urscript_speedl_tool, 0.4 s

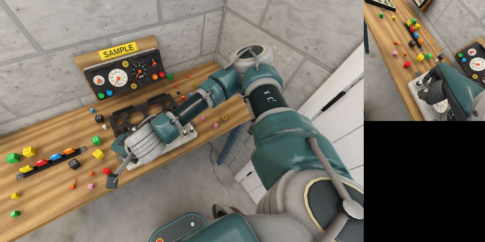R -179 524 207, 1 100 0, -86 0 51, 11, tips 15 29 124, 15 65 125, 6 43 74, -10 41 66, -21 39 60. Base. Camera 599, 0 82 57, 100 0 0

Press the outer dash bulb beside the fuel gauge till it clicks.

speedl(in_tool([-0.002, -0.002, 0.020, -0.01, 0.01, 0.01]), a=5)
rq_move(226)
set_thumb([0.000, 0.000, 0.000])
set_index([0.000, 0.000, 0.000])
set_middle([0.000, 0.000, 0.000])
set_ring([0.000, 0.000, 0.000])
set_little([0.000, 0.000, 0.000])
set_base([0.000, 0.000, 0.000])
